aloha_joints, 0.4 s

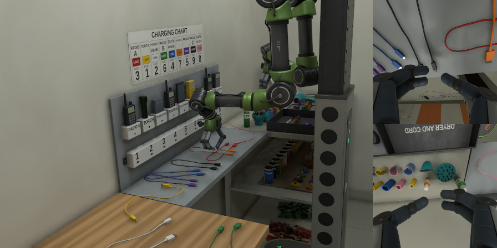R joints 41 -15 128 -22 -78 -128, 338 -468 218, 23 0 -97, 0 100 0, 21, tips 0 -20 130, 12 18 131, -12 18 131. L joints 8 -11 102 29 -111 72, 339 227 70, -10 14 -98, -33 -94 -10, 21, tips 0 19 129, 12 -19 131, -12 -19 131. Torso joints 816. Base. Camera -357 1669 646, 48 -83 -27, -87 -48 -6
[0.136, -0.197, 1.773, 0.504, -1.932, 1.254, 0.17, 0.000, 0.019, 0.129, 0.012, -0.019, 0.131, -0.012, -0.019, 0.131, 0.710, -0.254, 2.230, -0.391, -1.358, -2.240, 0.17, 0.000, -0.020, 0.130, 0.012, 0.018, 0.131, -0.012, 0.018, 0.131, 0.816, 0.000, 0.000, 0.000]

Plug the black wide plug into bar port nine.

[0.410, -0.134, 1.578, 0.542, -1.912, 1.233, 0.17, 0.000, 0.019, 0.129, 0.012, -0.019, 0.130, -0.012, -0.019, 0.131, 0.710, -0.254, 2.230, -0.391, -1.357, -2.240, 0.17, 0.000, -0.021, 0.130, 0.012, 0.019, 0.131, -0.012, 0.019, 0.131, 0.816, 0.000, 0.000, 0.000]
